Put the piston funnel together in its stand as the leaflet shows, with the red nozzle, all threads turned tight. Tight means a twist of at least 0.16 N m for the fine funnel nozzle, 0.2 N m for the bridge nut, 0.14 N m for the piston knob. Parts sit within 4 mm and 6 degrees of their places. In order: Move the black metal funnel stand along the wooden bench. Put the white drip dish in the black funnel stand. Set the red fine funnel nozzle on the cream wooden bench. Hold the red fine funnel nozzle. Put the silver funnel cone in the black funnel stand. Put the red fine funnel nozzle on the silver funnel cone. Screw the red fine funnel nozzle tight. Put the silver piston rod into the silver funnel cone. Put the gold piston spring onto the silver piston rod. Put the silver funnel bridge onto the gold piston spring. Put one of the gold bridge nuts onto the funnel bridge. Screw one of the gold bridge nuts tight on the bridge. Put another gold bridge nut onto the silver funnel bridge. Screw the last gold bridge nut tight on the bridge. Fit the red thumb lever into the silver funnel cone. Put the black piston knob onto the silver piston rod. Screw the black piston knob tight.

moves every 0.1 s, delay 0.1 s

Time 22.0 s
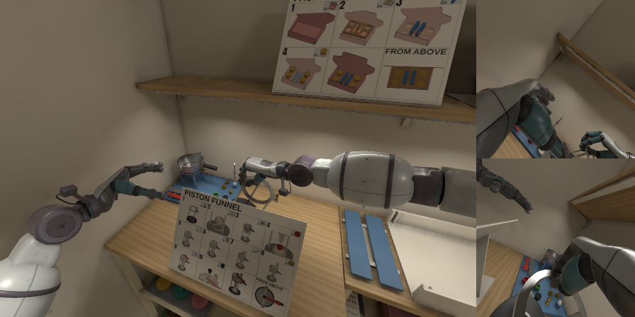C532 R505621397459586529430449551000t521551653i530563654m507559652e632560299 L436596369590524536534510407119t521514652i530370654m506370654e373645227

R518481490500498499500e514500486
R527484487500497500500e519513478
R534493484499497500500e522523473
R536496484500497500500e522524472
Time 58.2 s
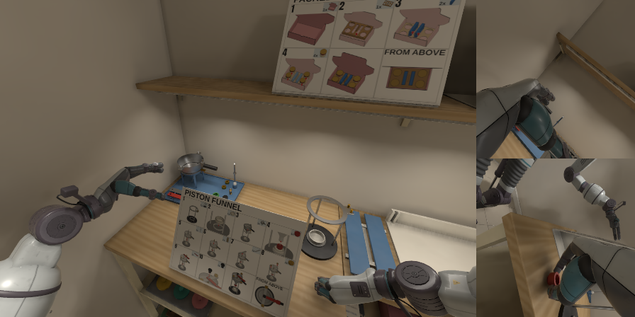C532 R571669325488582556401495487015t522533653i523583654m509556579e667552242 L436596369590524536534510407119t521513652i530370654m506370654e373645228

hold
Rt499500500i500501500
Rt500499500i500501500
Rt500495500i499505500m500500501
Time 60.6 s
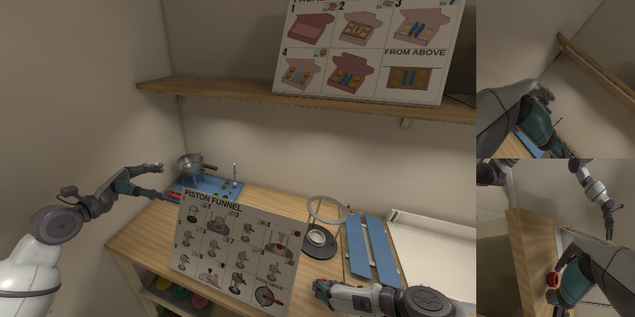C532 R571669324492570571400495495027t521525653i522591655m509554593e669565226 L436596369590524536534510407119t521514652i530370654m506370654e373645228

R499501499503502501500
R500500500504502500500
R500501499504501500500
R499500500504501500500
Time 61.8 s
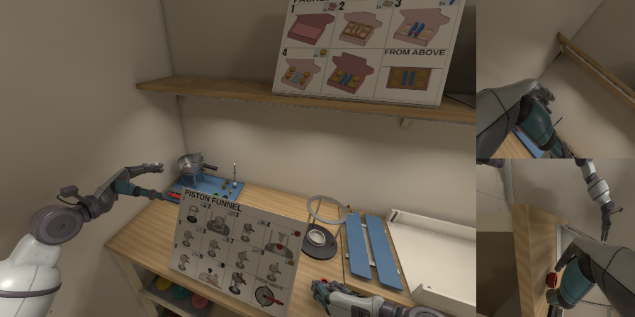C532 R570669324497558581400494500027t521525653i522591655m509554593e667580211 L436596369590524536534510407119t521514652i530370654m506370654e373645228

R499502498506502500500
R499501499507502500500
R499502498507503500500
R499501499507503499500
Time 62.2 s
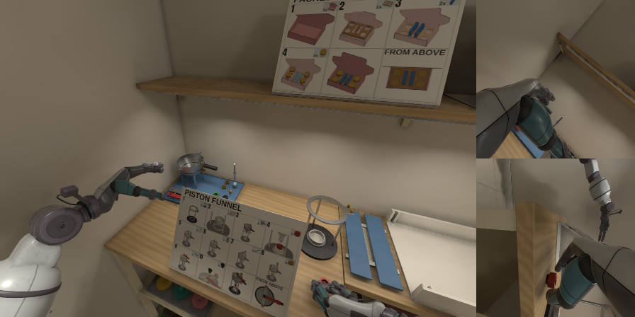C532 R570669324499551586400494502027t521525653i522591655m509554593e664589202 L436596369590524536534510407119t521514652i530370654m506370654e373645228

R499501500506503499500
R500501500
hold
hold
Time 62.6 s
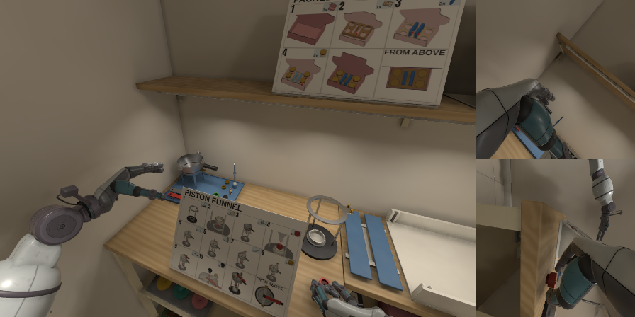C532 R571669324502546589400495505027t521525653i522591655m509554593e660597194 L436596369590524536534510407119t521514652i530370654m506370654e373646228

hold
R499501500t500503500i500497500
R499502500t500505500i501495500
R500503500i501495500
R500503500t500504500i501495500
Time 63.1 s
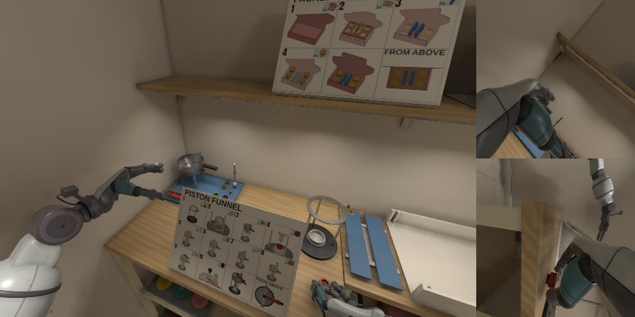C532 R570670324502546589400495505024t521527653i522589655m509554593e659598194 L436596369590524536534510407119t521514652i530370654m506370654e373645228

Rt500503500i500495500
Rt500503500i500495500
Rt500503500i500495500
Ri500497499
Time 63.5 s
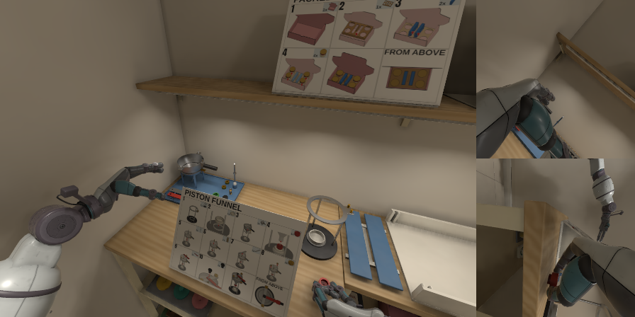C532 R570671324502546589400495505018t522531653i523584655m509554593e659598193 L436596369590524536534510407119t521514652i530370654m506370654e373645228

Rt500509498i501491498m500500497
Rt501515496i502486496m500499496
Rt501516496i502485496
Rt502517496i503484496m500500496
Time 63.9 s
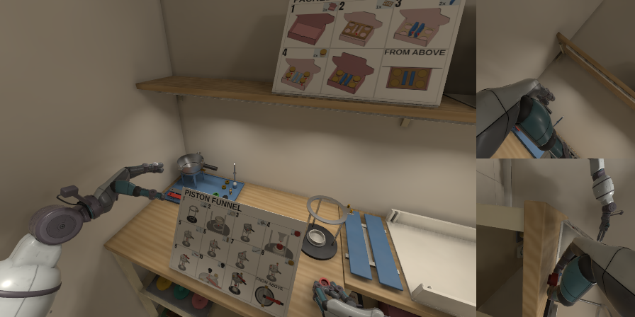C532 R570671324502546589400495505015t521532653i523582655m509554590e659598194 L436596369590524536534510407119t521514652i530370654m506370654e373645228

Rm500500496
Rm500500496
Rm500500496
Lt500504499i500494498m500498499
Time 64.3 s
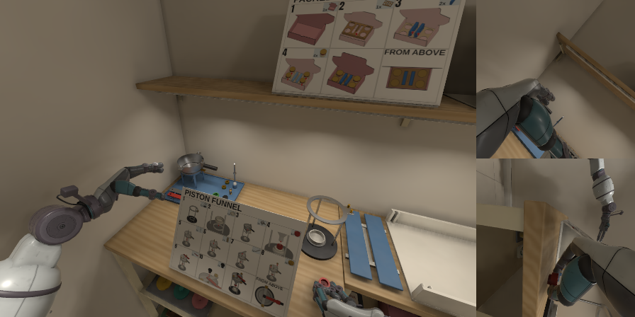C532 R570670324502546589400495505014t521533653i524582655m509553586e659598194 L436596369590524536534510407119t521514652i530370654m506370654e373646228

Rt502516496m500500496 Lt500514494i500487493m500489494
Lt500523487i500475483m500484489
Lt501525481i500475480m500476482
Rm500501498 Lt504518484i500483484m500483486
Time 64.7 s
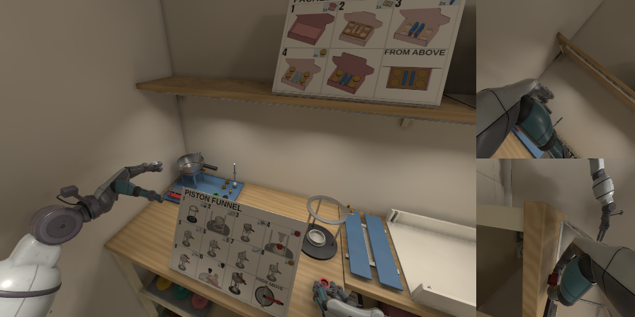C532 R570670324502546589400495505014t521533653i524582655m509554581e659598193 L436596369590524536534510407119t521527646i530358648m506361649e373645228

Lt501509490i500492491m500491491
Lt498503496i500497496m500493494
Rm500502499 Lm500495496
L500500501t498498501i500503503m500501502
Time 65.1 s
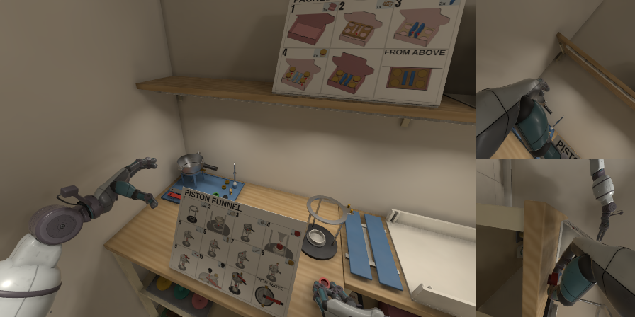C532 R570670324502546589400495505015t521533653i524582655m509555579e659598194 L436596369590524536534510407119t523544631i530341632m506343634e373645228

L500502508499500502500t500494504i500507507m500505505
L500506517498499504500t500492509i500508507
L499510532496499508500t500495506i500506505m500505505
L500515543494499511500t500496505i500504504m500505505
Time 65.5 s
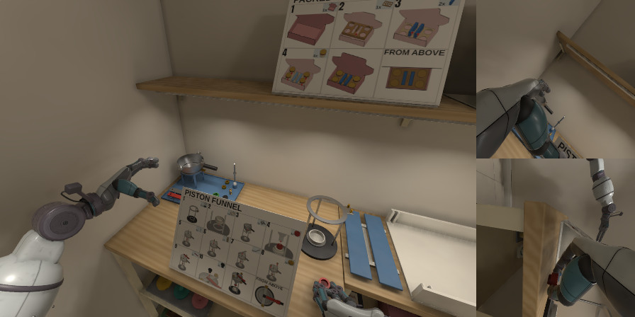C532 R570670324502546589400495505015t521533653i524582655m509556578e659598194 L436597373589527536534510407119t521539635i530347637m506345637e373645232

L499516551493498512500t500496502i500501500m500501500
L499518552493498513500t500490505i500508503m500504500
L499517552493498514500t500500501i500501501m500502501
L499516552493498514500t500499501i500501501m500501501
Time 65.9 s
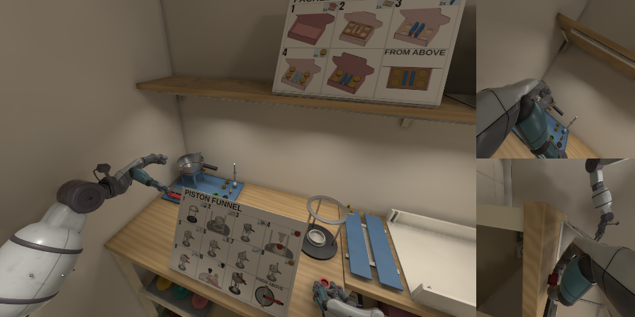C532 R570670324503546589400495505015t521533653i524582655m509556578e659598193 L436604391584543534534507406119t521533640i530352640m506349639e370639250

L500517552493497513500t500492504i500506503m500504502
L500517553493497513500t500503498i500499500m500500501
L500518553493497514500t500499500i500501501m500501501
Rt503516496 L500517553494497514500t500506497i500495498m500498500
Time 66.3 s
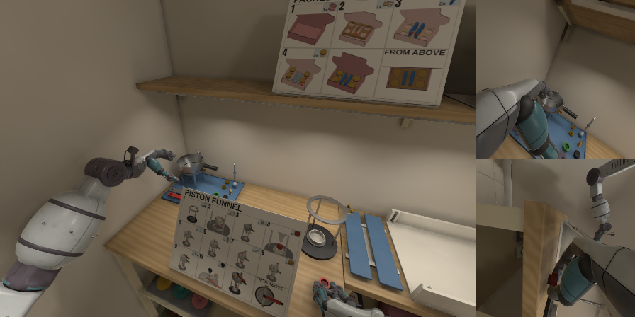C532 R570670324503546589400495506015t521533653i524582655m509556578e659598194 L435612413573561530535504406119t521527644i530356643m506352641e372631272

L501518552494498514500
L501518552494498514500
L501517553493497514500
L501518553493497514500
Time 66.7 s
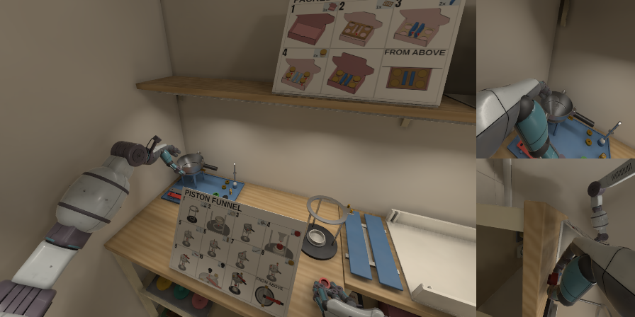C532 R570670324503546589400495506015t522533653i524582655m509556578e659598194 L434620434560576525537502407119t521533641i530352641m506351641e380624292

L501517552494498513500
L501517549495498513500
L501513539496498511500
L501509526497498508500
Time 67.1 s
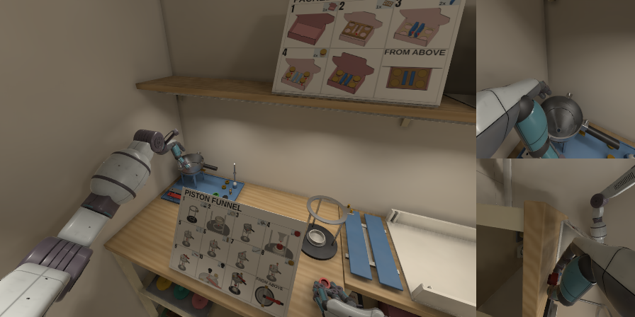C532 R570670324503546589400495506015t522533653i524582655m509556578e659598193 L434627454546587518538499408119t521533641i530351641m506351641e393613312

L500505513
hold
L500500500
hold
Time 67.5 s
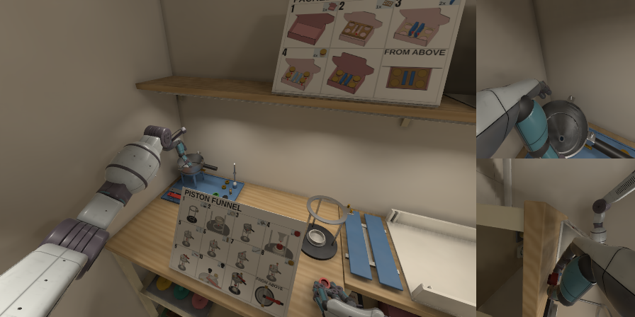C532 R570670324502546589400495505015t522533653i524582655m509556578e659598193 L434630462539591516540499408119t521533641i530351641m506351641e399609318

hold
L502502502
L504504503
L506508505
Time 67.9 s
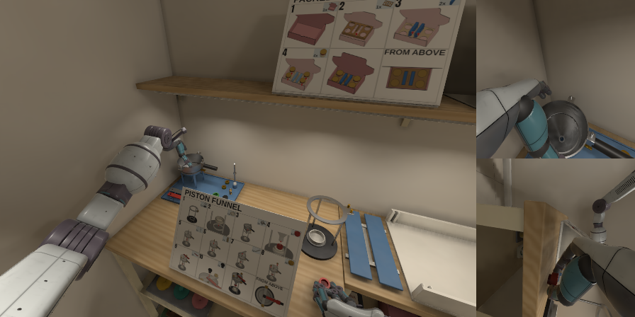C532 R570670324502546589400495505015t522533653i524582655m509556578e659598194 L434630462539591517540500408119t521533641i530351641m506351641e400609318

L506511505500501500500
L504513504
L502512502
L500510500
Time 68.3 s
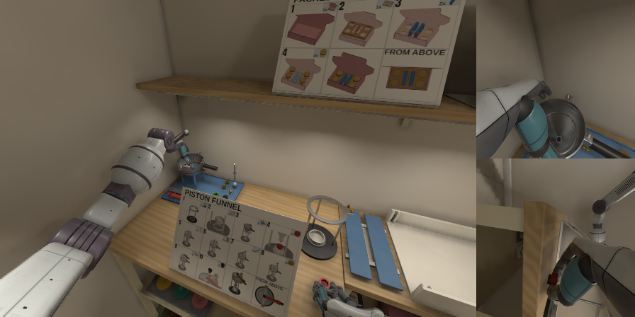C532 R570670324502546589400495505015t522533653i524582655m509556578e659598193 L436634463539591516539499408119t521533641i530351641m506351641e402609319

L500506499
L500503500
hold
hold
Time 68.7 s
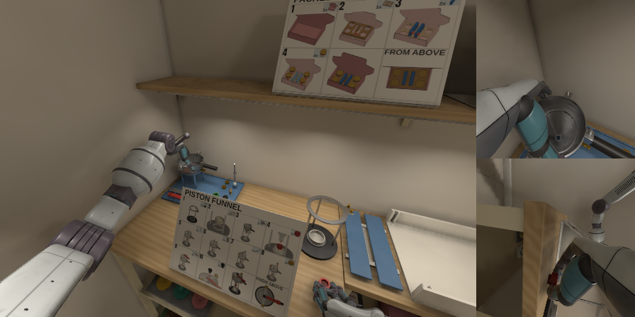C532 R570670324502546589400495505015t522533653i524582655m509556578e659598194 L436637463539591516539500408119t521533641i530351641m506351641e403610318

hold
Lt500498500i500502501m500501501
Lt500495503i500505504m500505504
Lt500494503
Lt500495503i500504503m500505504
Lt500497502i500505504m500505504
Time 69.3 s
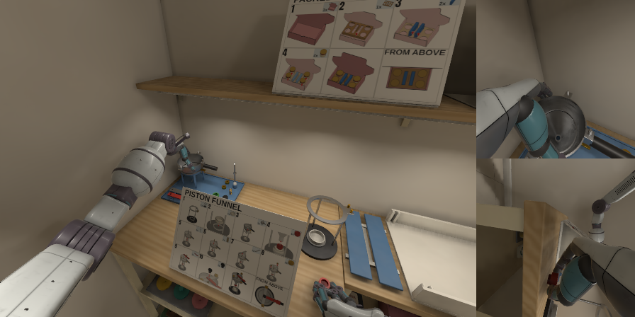C532 R570670324502546589400495505015t522533653i524582655m509556578e659598193 L436637464539591516539500408119t521528643i530356644m506355645e403610319

Lt500499500i500505503m500505503
Lt500499500i500505503m500505503
Lt500498501i500506503m500505503
Lt500497502i500504503m500504503
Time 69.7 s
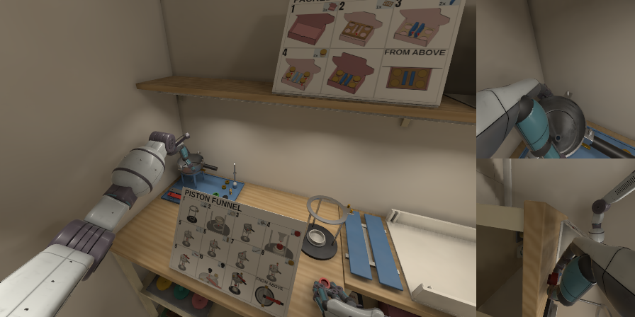C532 R570670324502546589400495505015t522533653i524582655m509556578e659598193 L436637464539591516539500408119t521525645i530361648m506361649e403610318

Lt500497502i500499499m500505503
Rt503516496i501484495 Lt500497502m500505503
Lt500497503m500505503
Lt500497503m500500499
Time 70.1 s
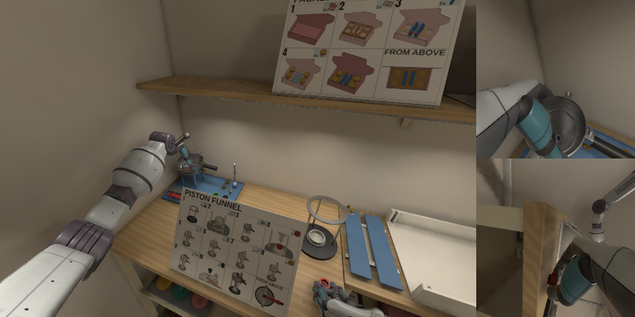C532 R570670324502546589400495505015t522533653i523581655m509556578e659598193 L436637464539591516539500408119t521522647i530361648m506365653e403610318

Lt500498501i500499500m500502500
Lt501486503i500507503m500507501
Lt501471505i500517505m500514502
Lt501461505i499524506m500518502
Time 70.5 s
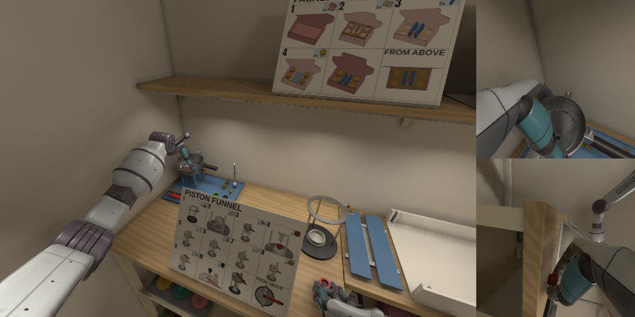C532 R570670324502546589400495505015t523533653i523581655m509556578e659598194 L436637464539591516539500408119t521519649i530362648m506365652e403610319

Li499522505m500518502
hold
Lt500464505
Li499520505m501518502
L500499500
L500496500
L500491500
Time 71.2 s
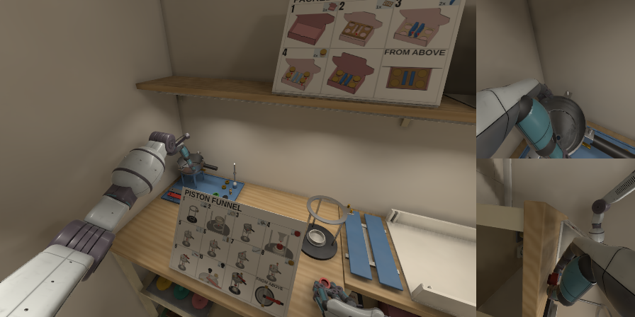C532 R570670324502546589400495505015t523533653i523581655m509556578e659598194 L436637463539591516539500408119t521517650i530364649m505365652e403610318

L500482500
L500475500
L499471500
L500470500t499467504i499523506m502521503
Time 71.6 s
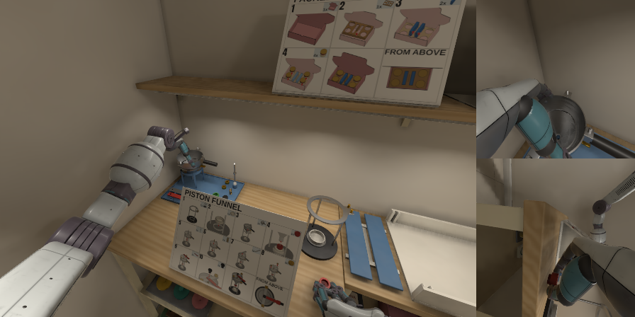C532 R570670324502546589400495505016t523533653i523581655m509556578e659598193 L436629463539591517539500408119t522516650i530362648m505364652e402609319

L500471500
L501470500e496487506
L500472500
L500474500
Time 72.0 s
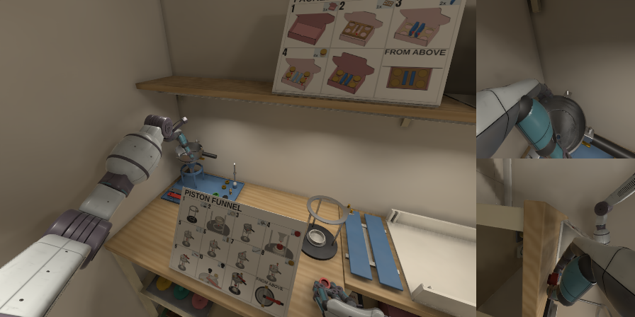C532 R570670324502546589400495505016t523533653i523581655m509556578e659598193 L436618463539591517539500408119t522516650i530362648m505364652e401604321

L500479500
L500485500
L500493499t498467504
hold
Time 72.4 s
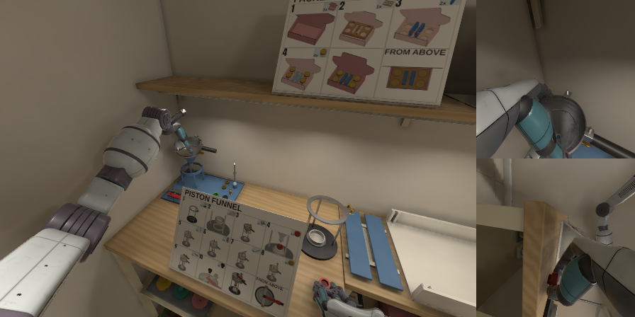C532 R570670324502546589400495505015t523533653i523581655m509556578e659598193 L436610463539591516539500408119t522516650i530362648m506364652e401600323

Rt501516496i502484496
hold
hold
L502498498
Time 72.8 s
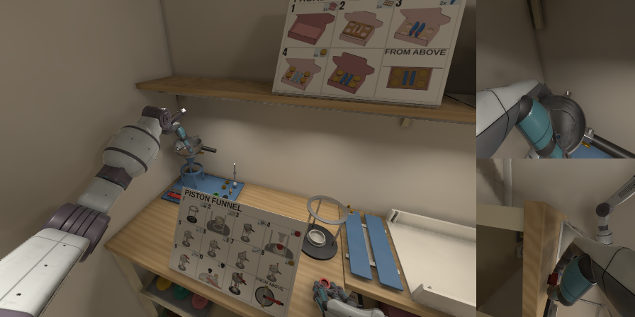C532 R570670324502546589400495505015t522533653i523582655m509556578e659598193 L436610463539591516539500408119t521516650i530362648m506364652e401600323

L507498494
R500500500 L517496485500499499500t499468504m501522503
L528494476
L537492469500498500500
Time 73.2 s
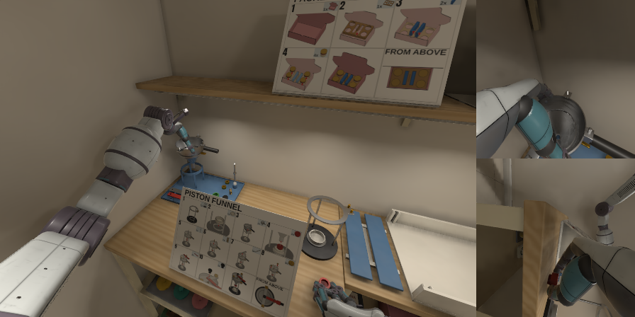C532 R570670324502546589400495505015t522533653i523582655m509556578e659598193 L441609459540590517540500408119t521516650i530362648m505364652e400602322

L541491465
L543492463499499500500e502513493
L543491463498499499500e504511495
L543491463499498499500e508511497
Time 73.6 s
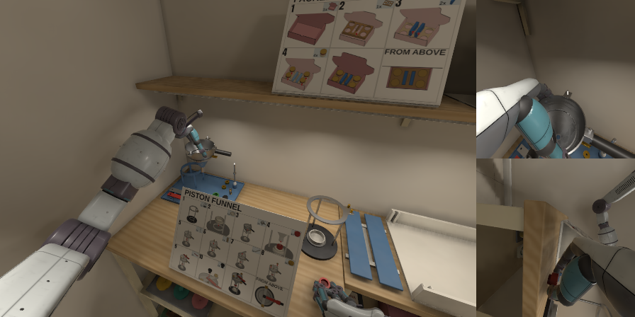C532 R570670324502546589400495505015t522533653i523582655m509556578e659598193 L457606445539590519543500410119t521516650i530363648m505364653e400609318

L544491463e511511498
L544492463499499500500e513510499
L544490464499499500500e515508501
L544491463498499500500t499469504m502522503e517507502
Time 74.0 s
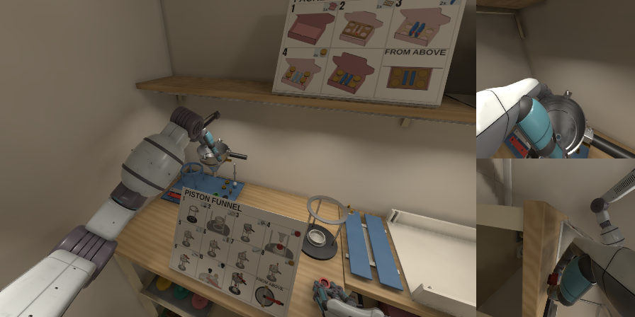C532 R570670324502546589400495505015t522533653i523582655m509556578e659598193 L474602431539590520545500411119t521516650i530363648m505364652e404614316

L544492463498499500500e520507503
L543491464499498500500e522506504
L544492464e524506505
L543491464499499500500e525505506
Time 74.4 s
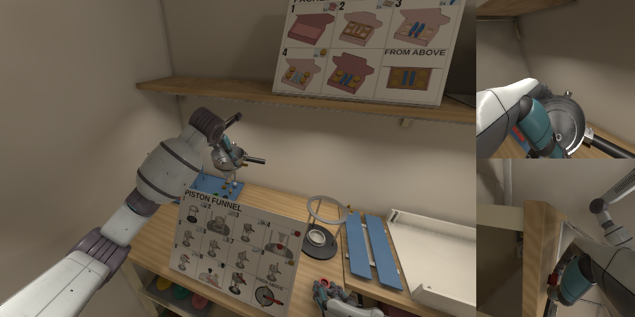C532 R570671324502546589400495505015t522533653i523582655m509556578e659598194 L492600416538590521548500412119t521516650i530363648m506364653e411617317

L542491465499499500500e526503506
L533492473
L522494481499499500500
L510497491
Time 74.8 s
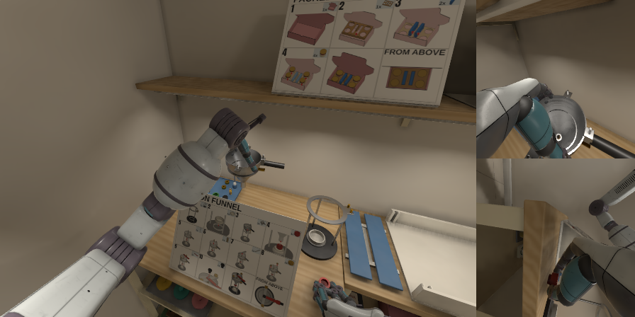C532 R570670324502546589400495505015t522533653i523582655m509556578e659598194 L506596403538590521549500413119t521516650i530363648m506364653e421619319

L503499497
hold
Lt499470504i498524506m501523503
hold
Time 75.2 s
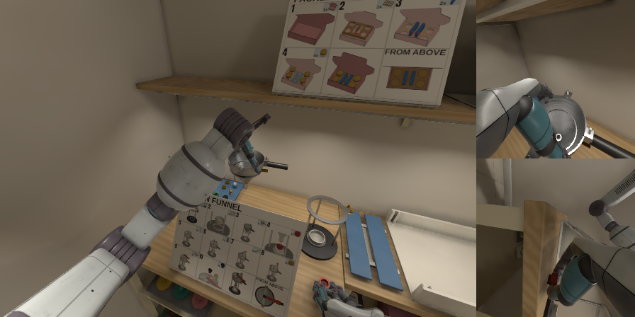C532 R570670324502546589400495505015t522533653i523582655m509556578e659598193 L508596402538590521550499413119t521516650i530363648m506364653e423619319

Le487488505
Le475477509
Le469469511
Le470468511
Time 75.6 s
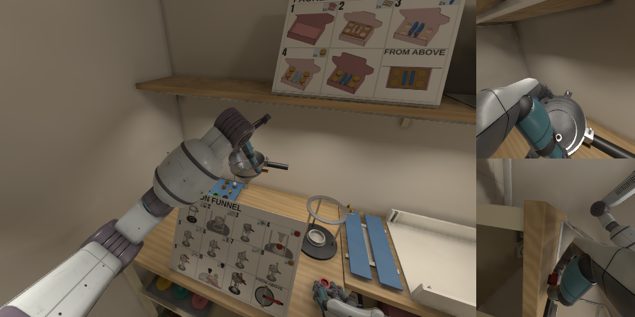C532 R570670324502546589400495505015t522533653i523582655m509556578e659598194 L508596402537590521550500413119t521517650i530363648m506365653e418615321

Le472467510
Le474466509
Le476464508
Le477463508
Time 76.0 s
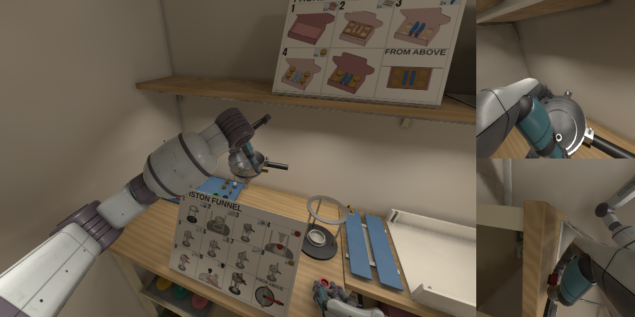C532 R570670324502546589400495505015t522533653i523582655m509556578e659598193 L508596402537590521550500413119t521517650i530363648m505365653e407602325

Le479463507
Le481463506
Le483462505
Le485461505
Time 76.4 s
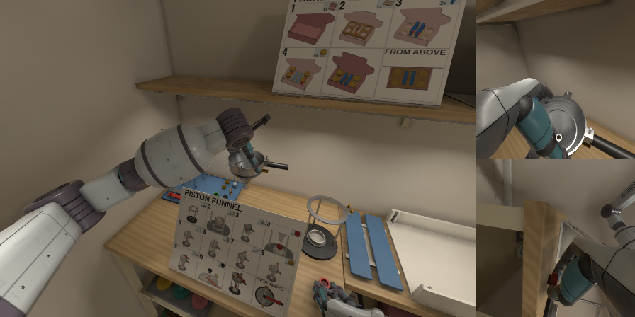C532 R570670324502546589400495505015t522533653i523582655m509556578e659598193 L508596402537590521550500413119t521517650i530363648m505365653e399587328

Lt499471504e487461504
Le489461503
Le490461503
Le492461502
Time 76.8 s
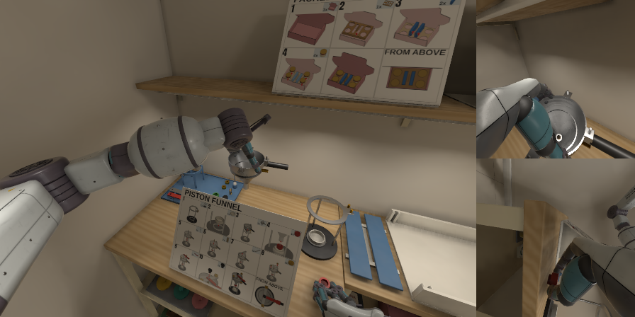C532 R570670324502546589400495505015t522533653i523582655m509556578e659598194 L508596402537590521549500413119t521517650i530363648m505365653e394571330

Le494462502
Le496460501
Le497461500
Le499460500
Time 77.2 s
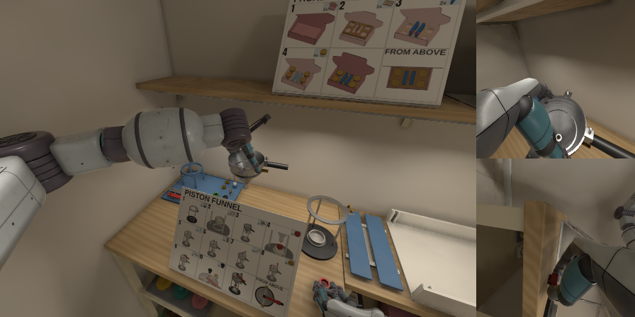C532 R570670324502546589400495505015t522533653i523582655m509556578e659598193 L508597402537590521549500413119t521517650i530363648m505365653e391556331

Le500466499
hold
hold
hold
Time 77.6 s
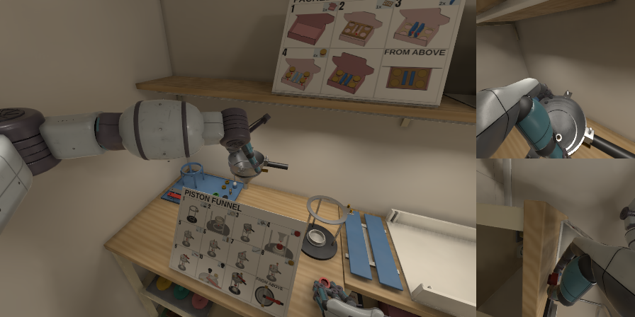C532 R570670324502546589400495505015t522533653i523582655m509556578e659598194 L508596402538590521549500413119t521517650i530363648m505365653e391543331

hold
hold
L506497494
L514496488500499500500e511495505
L528494480t499472504m502524503e521493510
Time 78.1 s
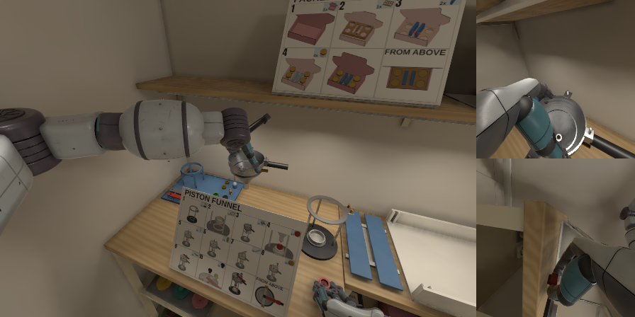C532 R570670324502546589400495505015t522533653i523582655m509556578e659598193 L509596401538590521549499413119t521517650i530363648m505365653e392543331

L538492474500498500500e530493513
L545492470499498500500e538494516
L547490472500498500500e543493516
L548492474500497500500e547494515
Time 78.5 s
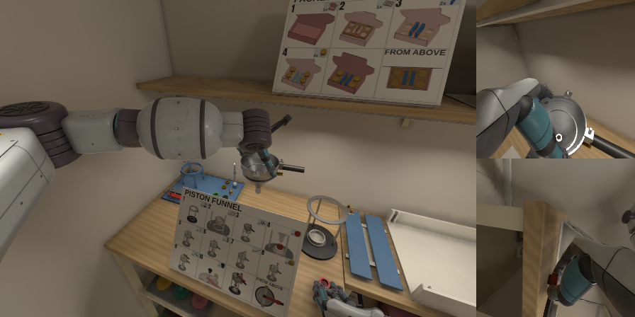C532 R570670324502546589400495505015t522533653i523582655m509556578e659598194 L522594392537590522552499414119t521517650i530363649m506365653e403541336

L548491476500497500500e550494513
L549491478499497500500e552494511
L549493479499497500500e553496510
L549492480500496500500e554496508
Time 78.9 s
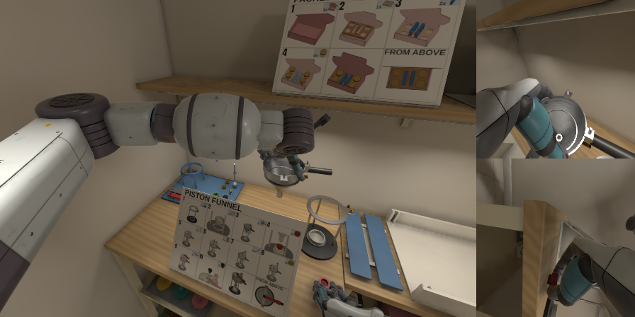C532 R570671324502546589400495505015t522533653i523582655m509556578e659598194 L542591382536590523555499417119t521517650i530364649m506365653e423539341

L549492481500497500500e555496505
L549492481500497500500e555496502
L548494481500497499500e553497499
L542502483500497499500e547501498
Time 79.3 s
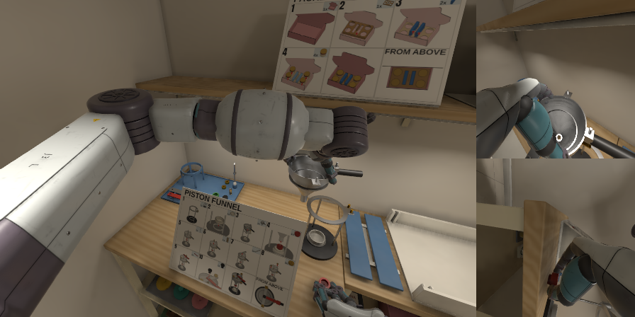C532 R570670324502546589400495505015t522533653i523582655m509556578e659598193 L562588374535591524559499419119t521517650i530364649m506365653e445537343

L535510486e540506498
L523521491500499500500e527513499
L513527495t498473504e517516499
L505530498e508517500
